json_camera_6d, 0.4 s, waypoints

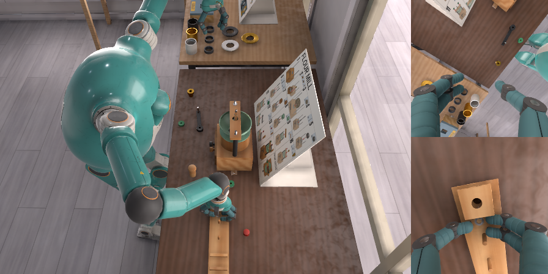R 47 291 1312, 3 62 79, 99 12 -13, 19, tips 0 -19 130, 12 18 131, -12 17 130. L 31 -445 1462, 4 63 78, -88 39 -27, 55, tips 0 37 145, 12 -36 147, -12 -36 146. Base. Camera 1221, -3 -62 -79
{"right": {"position": [0.047, 0.291, 1.312], "rotation": [0.168, -0.780, 0.603, 0.985, 0.116, -0.125], "gripper": 0.019, "thumb": [0.000, -0.019, 0.130], "index": [0.012, 0.018, 0.131], "middle": [-0.012, 0.017, 0.130]}, "left": {"position": [0.031, -0.445, 1.462], "rotation": [0.476, 0.672, -0.567, -0.878, 0.394, -0.270], "gripper": 0.055, "thumb": [0.000, 0.037, 0.145], "index": [0.012, -0.036, 0.147], "middle": [-0.012, -0.036, 0.146]}, "base": [0.000, 0.000, 0.000]}

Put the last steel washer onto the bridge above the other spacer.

{"right": {"position": [0.047, 0.293, 1.314], "rotation": [0.168, -0.780, 0.603, 0.985, 0.114, -0.127], "gripper": 0.009, "thumb": [0.000, -0.013, 0.129], "index": [0.012, 0.012, 0.130], "middle": [-0.012, 0.013, 0.130]}, "left": {"position": [0.031, -0.445, 1.462], "rotation": [0.476, 0.672, -0.567, -0.878, 0.394, -0.270], "gripper": 0.056, "thumb": [0.000, 0.037, 0.145], "index": [0.012, -0.036, 0.147], "middle": [-0.012, -0.036, 0.146]}, "base": [0.000, 0.000, 0.000]}
